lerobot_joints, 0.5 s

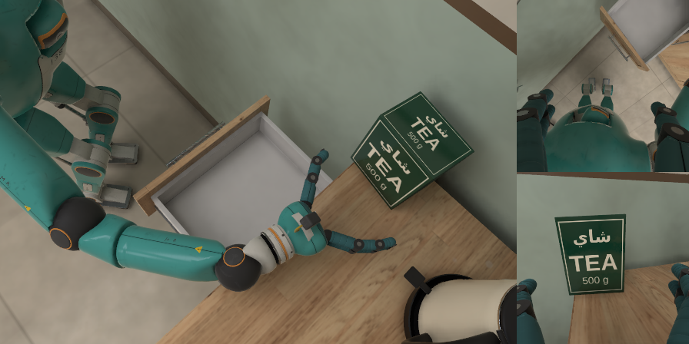R joints 64 49 7 59 -72 47 -156, 771 -376 993, 84 55 0, 55 -84 1, 126, tips 0 -93 134, 12 92 135, -12 92 135. L joints 156 40 -70 91 -47 104 4, 322 -41 1178, 0 0 -100, 0 -100 0, 126, tips 0 75 145, 12 -74 147, -12 -74 147. Torso joints 386. Camera 571 -591 1608, 4 37 -93, 100 4 6
{"right_j1.pos": 64.0, "right_j2.pos": 49.5, "right_j3.pos": 7.5, "right_j4.pos": 58.9, "right_j5.pos": -71.6, "right_j6.pos": 46.7, "right_j7.pos": -156.1, "right_grip.pos": 100, "right_thumb_x.pos": 0.0, "right_thumb_y.pos": -92.6, "right_thumb_z.pos": 133.6, "right_index_x.pos": 11.5, "right_index_y.pos": 91.5, "right_index_z.pos": 135.1, "right_middle_x.pos": -11.5, "right_middle_y.pos": 91.5, "right_middle_z.pos": 135.1, "left_j1.pos": 155.7, "left_j2.pos": 40.1, "left_j3.pos": -69.8, "left_j4.pos": 90.6, "left_j5.pos": -47.4, "left_j6.pos": 104.2, "left_j7.pos": 4.2, "left_grip.pos": 100, "left_thumb_x.pos": 0.0, "left_thumb_y.pos": 75.1, "left_thumb_z.pos": 145.5, "left_index_x.pos": 11.5, "left_index_y.pos": -74.0, "left_index_z.pos": 146.6, "left_middle_x.pos": -11.5, "left_middle_y.pos": -74.0, "left_middle_z.pos": 146.6, "t1.pos": 385.6}

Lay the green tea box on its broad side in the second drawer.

{"right_j1.pos": 66.2, "right_j2.pos": 48.3, "right_j3.pos": 5.8, "right_j4.pos": 58.0, "right_j5.pos": -72.5, "right_j6.pos": 45.7, "right_j7.pos": -156.1, "right_grip.pos": 100, "right_thumb_x.pos": 0.0, "right_thumb_y.pos": -89.6, "right_thumb_z.pos": 136.6, "right_index_x.pos": 11.5, "right_index_y.pos": 86.5, "right_index_z.pos": 139.1, "right_middle_x.pos": -11.5, "right_middle_y.pos": 86.5, "right_middle_z.pos": 139.1, "left_j1.pos": 155.7, "left_j2.pos": 40.2, "left_j3.pos": -69.8, "left_j4.pos": 90.7, "left_j5.pos": -47.4, "left_j6.pos": 104.2, "left_j7.pos": 4.1, "left_grip.pos": 100, "left_thumb_x.pos": 0.0, "left_thumb_y.pos": 75.1, "left_thumb_z.pos": 145.4, "left_index_x.pos": 11.5, "left_index_y.pos": -74.1, "left_index_z.pos": 146.5, "left_middle_x.pos": -11.5, "left_middle_y.pos": -74.1, "left_middle_z.pos": 146.5, "t1.pos": 385.7}
